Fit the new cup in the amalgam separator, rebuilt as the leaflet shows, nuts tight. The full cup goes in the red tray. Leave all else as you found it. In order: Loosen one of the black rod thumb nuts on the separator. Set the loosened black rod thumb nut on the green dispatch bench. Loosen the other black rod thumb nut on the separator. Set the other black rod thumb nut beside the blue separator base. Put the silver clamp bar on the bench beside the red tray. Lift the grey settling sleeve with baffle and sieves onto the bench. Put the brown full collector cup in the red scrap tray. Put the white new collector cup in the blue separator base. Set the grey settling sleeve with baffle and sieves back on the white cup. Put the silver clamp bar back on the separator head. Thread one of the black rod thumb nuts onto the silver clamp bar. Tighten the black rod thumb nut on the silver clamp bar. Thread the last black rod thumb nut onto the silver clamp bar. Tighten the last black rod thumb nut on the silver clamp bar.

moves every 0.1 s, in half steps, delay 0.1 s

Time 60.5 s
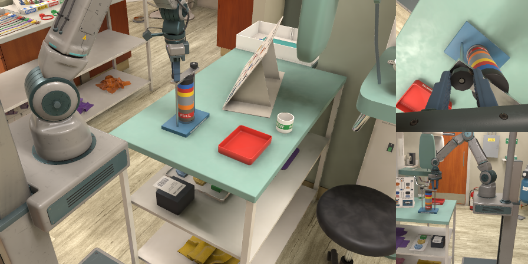C535 R484653546500600500461500592029e460538482

R500498500500476500500
hold
hold
R500488500
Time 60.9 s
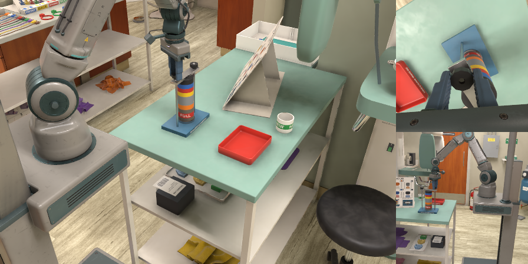C535 R484652546500600500443500582029e461538482

R500474500
R501464497500510500500
R501464493500524500500
R505468487500550500500
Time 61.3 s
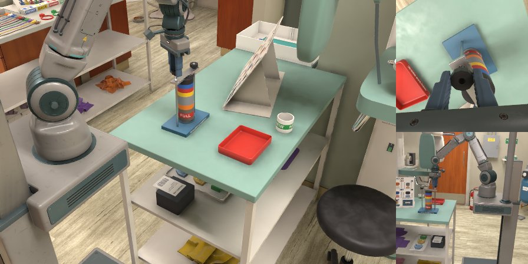C535 R484647545500600500448500585029e457535479

R509474481500576500500
R510486474500590500500
R513500468500596500500
R514522461500598500500
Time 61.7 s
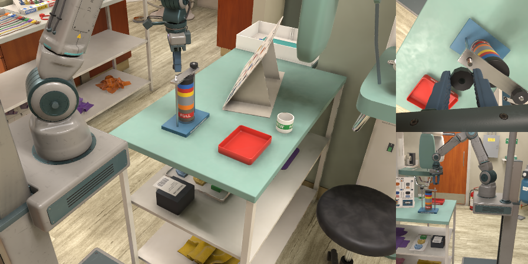C535 R486643541500600500501500600029e451532478

R518542455500598500500
R521562447500598500500
R524576444500598500500
R523586442500596500500
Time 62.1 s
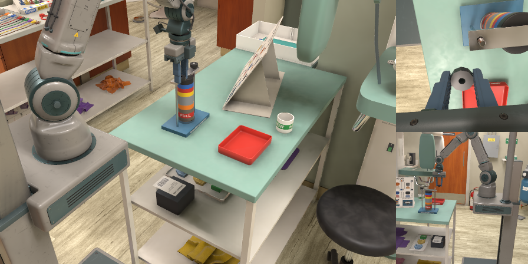C535 R490651532500600500560500580029e452533479

R523590442500594500500
R518590446500596500500
R516588452500598500500
R509580461499598498500
